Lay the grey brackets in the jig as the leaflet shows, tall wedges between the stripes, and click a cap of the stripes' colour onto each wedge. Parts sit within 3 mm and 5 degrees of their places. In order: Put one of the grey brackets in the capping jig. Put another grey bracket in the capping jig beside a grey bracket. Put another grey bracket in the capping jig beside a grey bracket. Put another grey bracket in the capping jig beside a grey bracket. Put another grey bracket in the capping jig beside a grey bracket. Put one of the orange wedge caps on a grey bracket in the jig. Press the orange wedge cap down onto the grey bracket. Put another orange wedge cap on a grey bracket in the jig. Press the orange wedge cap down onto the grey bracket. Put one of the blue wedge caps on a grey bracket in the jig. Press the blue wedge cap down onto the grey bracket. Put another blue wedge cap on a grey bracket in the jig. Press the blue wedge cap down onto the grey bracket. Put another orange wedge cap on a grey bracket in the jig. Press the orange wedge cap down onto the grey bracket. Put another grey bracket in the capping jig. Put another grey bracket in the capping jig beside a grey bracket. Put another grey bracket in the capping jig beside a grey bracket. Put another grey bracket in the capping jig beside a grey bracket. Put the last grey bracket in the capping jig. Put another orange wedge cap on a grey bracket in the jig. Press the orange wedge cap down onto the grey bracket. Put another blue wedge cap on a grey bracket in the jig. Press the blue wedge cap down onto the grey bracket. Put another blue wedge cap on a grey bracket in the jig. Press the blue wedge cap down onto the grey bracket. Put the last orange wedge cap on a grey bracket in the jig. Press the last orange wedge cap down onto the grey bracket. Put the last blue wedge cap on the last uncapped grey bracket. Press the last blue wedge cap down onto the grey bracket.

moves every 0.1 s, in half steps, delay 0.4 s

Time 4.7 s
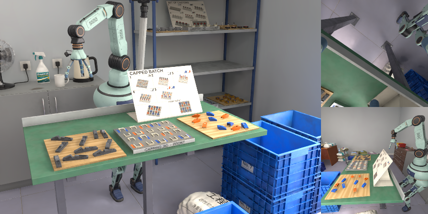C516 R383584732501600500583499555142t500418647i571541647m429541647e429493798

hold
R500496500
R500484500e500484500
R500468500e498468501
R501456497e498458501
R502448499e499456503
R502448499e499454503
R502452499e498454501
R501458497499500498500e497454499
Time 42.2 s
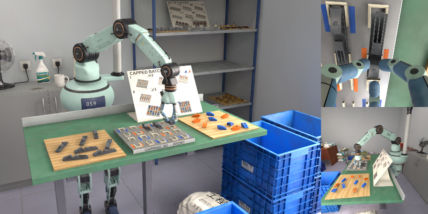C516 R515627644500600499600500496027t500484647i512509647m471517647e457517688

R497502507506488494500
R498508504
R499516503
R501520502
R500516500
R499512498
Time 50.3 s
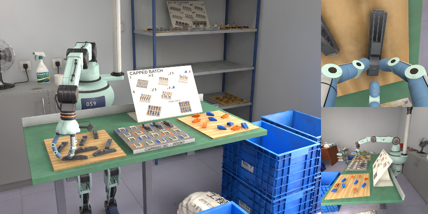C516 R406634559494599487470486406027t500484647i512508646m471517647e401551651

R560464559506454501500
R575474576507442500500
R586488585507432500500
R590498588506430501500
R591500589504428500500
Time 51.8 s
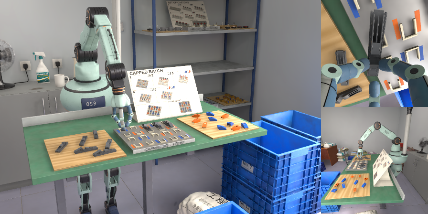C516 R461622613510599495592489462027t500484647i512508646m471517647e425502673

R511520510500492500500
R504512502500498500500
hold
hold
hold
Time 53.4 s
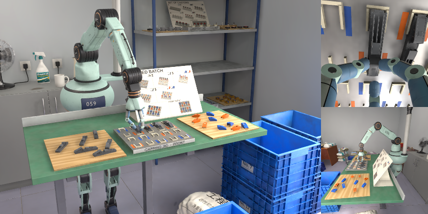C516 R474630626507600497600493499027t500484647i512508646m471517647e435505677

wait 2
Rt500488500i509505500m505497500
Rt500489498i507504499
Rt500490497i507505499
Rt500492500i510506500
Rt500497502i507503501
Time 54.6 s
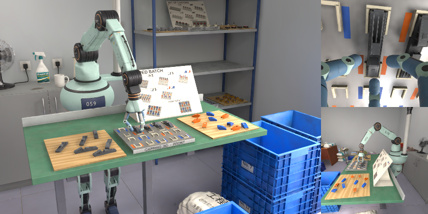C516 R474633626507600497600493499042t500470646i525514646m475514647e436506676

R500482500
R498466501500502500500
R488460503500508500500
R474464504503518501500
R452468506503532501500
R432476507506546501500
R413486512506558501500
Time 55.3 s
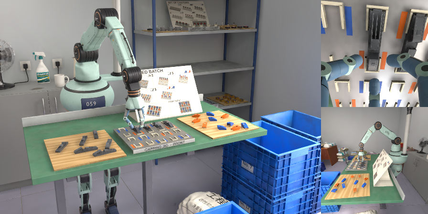C516 R473628626507600497600492498041t500471646i525515647m476514647e435504677

R402496514507566503500
R399500516507570503500
R398500514505572504500
R396502515505570504500
R398508514505568504500
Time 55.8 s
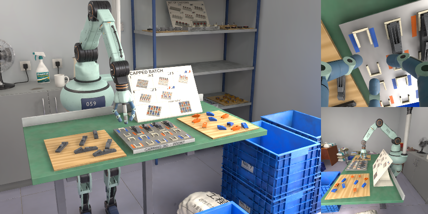C516 R456622629506600497591494459041t500471646i525515647m476514647e426495680

R411518513502560503500
R430526508502548503500
R453530508502534503500
R472528504501520502500
R488516503501508502500
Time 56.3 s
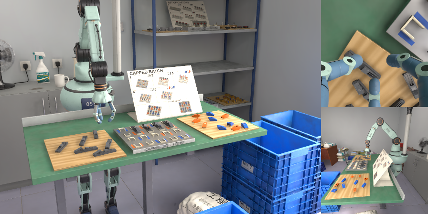C516 R429623632502600499547499412041t500471646i525514647m476514647e414489680

hold
R500500500
hold
hold
hold
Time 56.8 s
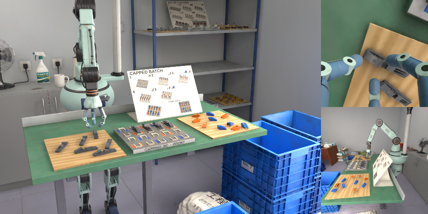C516 R419629634500600500526500403041t500471646i525514647m476514647e409492676

R500516500
R500530500
R500530500
R500522500
R500514500
R500508500
hold
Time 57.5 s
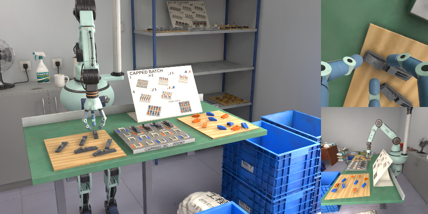C516 R419632634500600501526501403041t500471646i525514647m476514647e410494674

hold
Rt500495500i492495500m509495500
Ri492495501m509495501
Ri491495500m509495500
Ri493496499m506497499
Ri495497499
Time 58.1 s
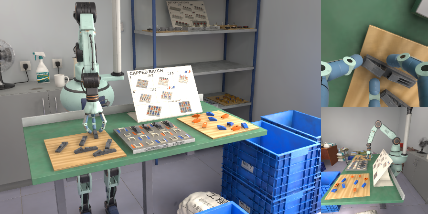C516 R419636634500600500526500403041t500471646i525514647m476514647e410496672

Rm502499500
Rm502499500
Ri497499500m503498500
Ri496499499m504498499
Ri495499499m505498498
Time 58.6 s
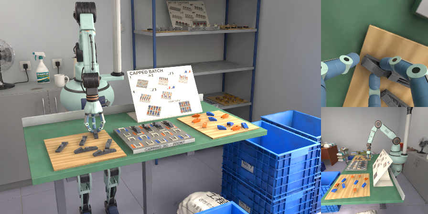C516 R419636634500600500526500403029t500466646i515508647m485508647e410496672

Ri494499498
Rm506499497
R500498500
R500484500
R502466499
R519460500500498500500
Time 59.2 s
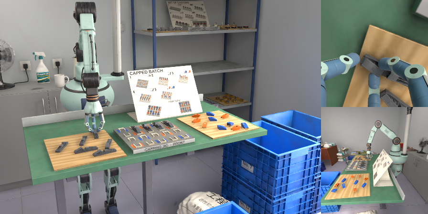C516 R419636634500600500526500403027t500467646i514507647m486507647e410496672

R544460499500494500500
R581462497500488500500
R610464495500484500500
R620480496500482500500
R610498495500484500500
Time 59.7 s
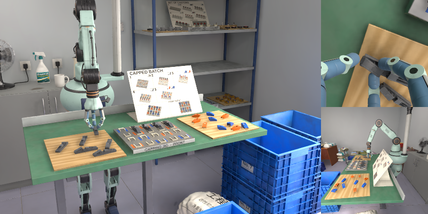C516 R421630633500600500527500404027t500467646i514507647m486507647e410492676

R581516497502488499500
R548524498501492497500
R521522499499496498500
R504512500
R500504500
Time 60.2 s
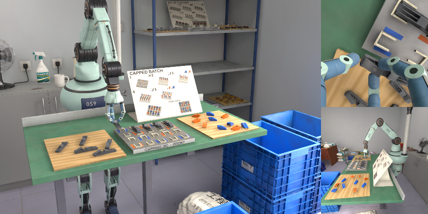C516 R448623633499600500540500408027t500466646i514507647m486507647e423493680

hold
hold
R500512500500504496500
R498522501500506493500
R497522499500504496500
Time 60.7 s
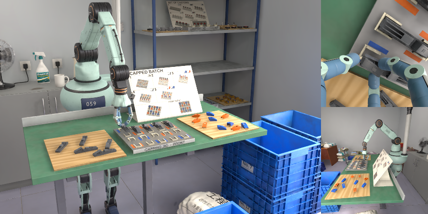C516 R454627632500600500543500410027t500466646i514507647m486507647e427497679

R497518499
R498514501
R501510502
R500506500
hold
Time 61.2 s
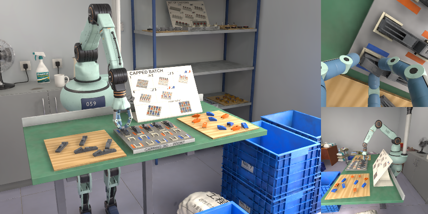C516 R454631632503600500540498409027t500467646i514507647m486507647e427498677

R500502500
Ri499501499m501502500
Rt500505500i508506500m491506500
Ri507505499m493505499
Ri507504498m493504498
Ri508504500m492505500
Ri505503501m495503501
hold
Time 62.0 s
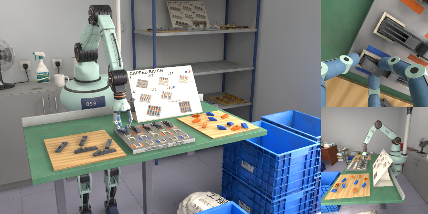C516 R454633632503600499540498409029t500467646i515508647m485508646e428500676

hold
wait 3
R500484500
R503466501
R512458504
R526462512500502500500
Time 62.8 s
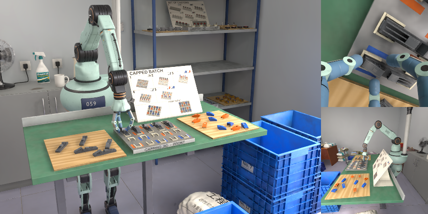C516 R454633632503600500540498409042t500471646i525514647m475514646e428500676

R552468519500506500500
R575474529501510502500
R595486535501510502500
R607496539502512499500
R613500541502512499500
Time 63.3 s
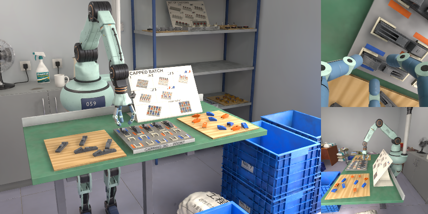C516 R457625633503600499540498408042t500471646i525514647m475514646e427495680

R613500541500512500500
R612500543500512500500
R612502543502512499500
R611502542502512499500
R611500542500512500500
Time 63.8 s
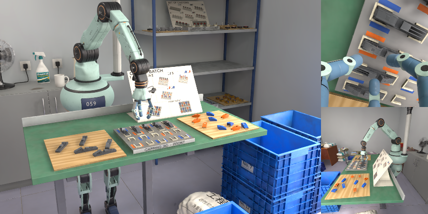C516 R482622643502600500530499405042t500471646i525514647m475514646e440497687

R614500542500512500500
R614502542500512500500
R611508542500512500500
R609516543502512499500
R596524537501510497500
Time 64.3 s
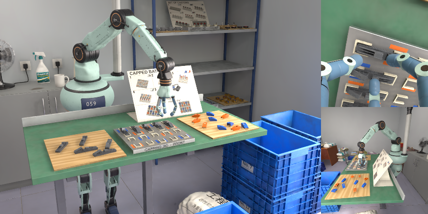C516 R512622655501600500519500402042t500471646i525514647m475514646e455507694

R579530528499508498500
R554532518
R531530511499502498500
R515516505501502497500
hold
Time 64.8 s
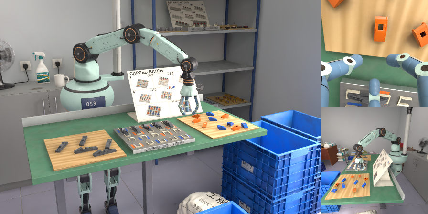C516 R541625666500600500508500400042t500471646i525514647m475514646e470527701

R499500498500500500500
hold
hold
R498514501
R497528502
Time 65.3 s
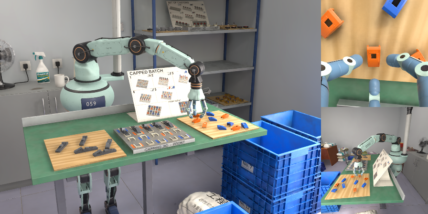C516 R550630669500600500505500400042t500471646i525514647m475514646e475540703

R498530501
R500524500
R500516500
R500506500
hold
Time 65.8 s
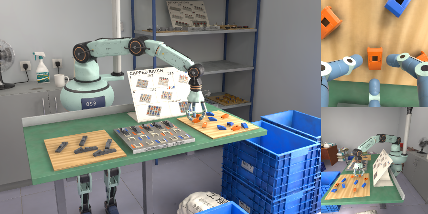C516 R549634669500600500505500400042t500471646i525514647m475514646e475541703

R500500500
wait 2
Rt500510500i492495500m496503500
hold
Rt500508500
Rm498501500
Rt500502500i496498499
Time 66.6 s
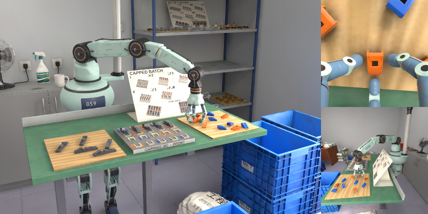C516 R549637669500600500505500400041t500472646i525514647m475514646e475544703

Ri495497498
Rt500503499i493496497
Rt500504499i493495497
Ri494494497
Rt500505498i495493497
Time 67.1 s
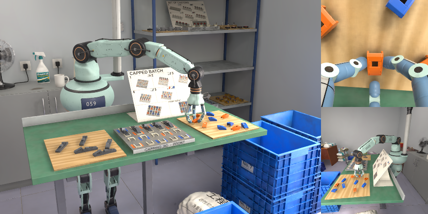C516 R549637669500600500505500400034t500480647i518511647m471517646e475544703

hold
hold
R500482500
R497466499
R489458493500494500500
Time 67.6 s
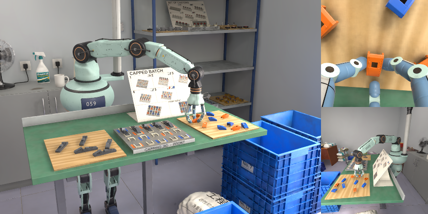C516 R549637669500600500505500400032t500480647i515511647m471517646e475544703

R474460485500486500500
R454460472500474500500
R432462460500462500500
R416470449501452502500
R403478443499446503500
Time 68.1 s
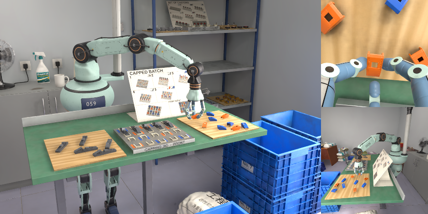C516 R547630668500600500509500400032t500480647i515511647m471517646e474538703

R400490442499444503500
R399496440501444502500
R399500440501442502500
R398500439498442501500
R401500439498444501500
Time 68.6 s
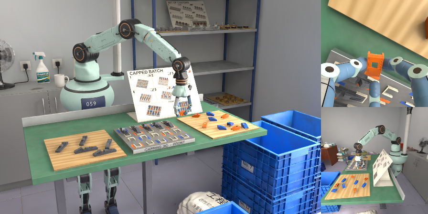C516 R527622656500600500548499412032t500481647i515511647m471517646e464518696

R401498439499444503500
R401498439499442503500
R403500443500444500500
R412502449500450500500
R430504459499460503500
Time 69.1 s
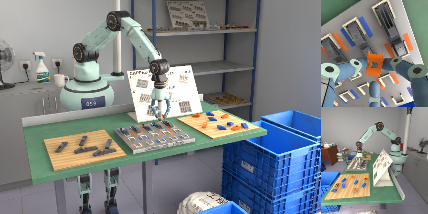C516 R499622639501600500586499449032t500481647i515511647m471517646e450507687

R453514470499472503500
R473522484498484501500
R489520493498492501500
R496514498
hold
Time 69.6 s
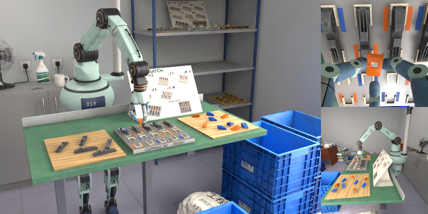C516 R477622626500600500600500491032t500480647i515511647m471517646e437504679

hold
hold
R501510502501498502500
R501520502500494504500
R500522500
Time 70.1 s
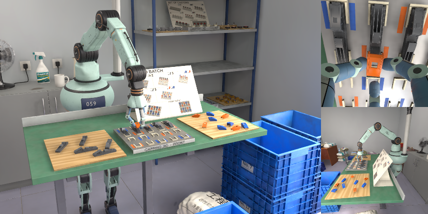C516 R474626624500600500600500496032t500481647i515511647m471517646e437506677

R500516500
R500512500
R500510500
hold
hold
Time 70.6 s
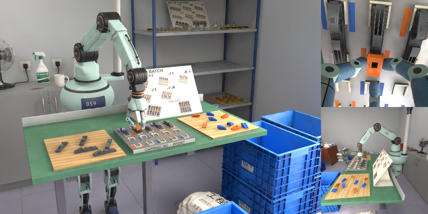C516 R474630624498600500600502499032t500481647i515511647m471517646e438509676

R500502500
hold
Rt500489500i509505500m505497500
Rt500487499i508504499
Rt500489497i507504498
Rt500494499i507504499
Rt500500501i503501501
Rt500503502i502500502
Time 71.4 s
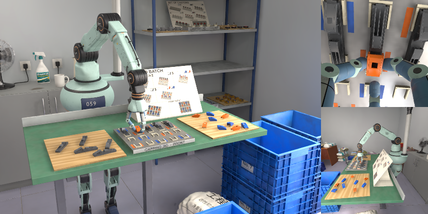C516 R474631624498600500600502499033t500479647i516511646m471517646e438510676

hold
hold
hold
hold
R500486500i500499500
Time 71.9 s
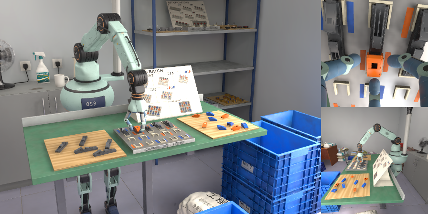C516 R474632624498600500600502499043t500469646i525516646m476514646e438510676

R498474501
R492476517499506498500
R483486534501514497500
R485494536501514497500
R489500524502508499500
R494508513502504499500
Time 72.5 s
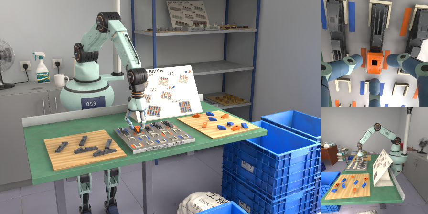C516 R474629624498600500600502499041t500471647i525514647m476514646e438508676

R498516504
R500522500
R498528501m499501501
R498526504m496502504
Rm498501504
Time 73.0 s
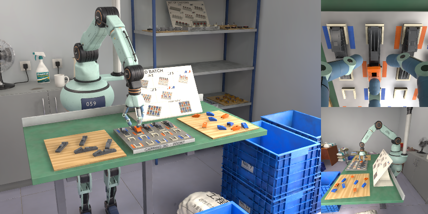C516 R471628631500600500599500490041t500471647i525514647m476514646e436502679

Rm500499503
Rm501499503
R496518505m502498503
R498502504504500502500m503498503
R498482497501500502500
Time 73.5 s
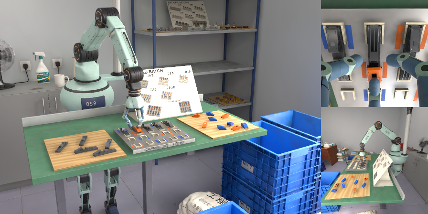C516 R471629630501600498599498490039t500471647i525514647m478513643e436503679

R498468471m501499503
R497456446503500501500m497501502
R493460440506500501500m496502500
R494468449m497502499
R496482472501500502500m498502499
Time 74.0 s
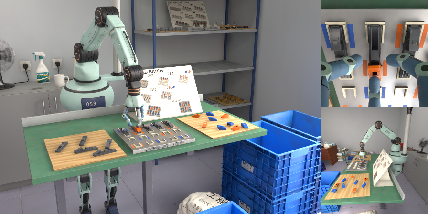C516 R471627630501600497599499490038t500471647i525514647m480511646e435502680

hold
hold
hold
hold
B498502500
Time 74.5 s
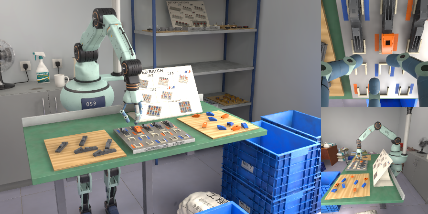C516 R470618618500600500599500490041t500471647i525514647m476514647e433504676

B495507500
R501500502 B492513500
B488518500
B485522500
B483526499
B480529499
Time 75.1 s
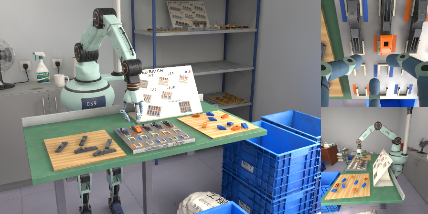C516 R471618620500600500599500490041t500471647i525514647m476514647e433504678

B478532500
B476535500
B476536500
B475537500
B475537500
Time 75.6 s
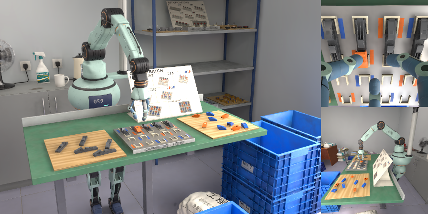C516 R479619633500600500599500490041t500471647i525514647m476514647e441504690

B476536499
B477534499
B478532500
B480529500
B483526500
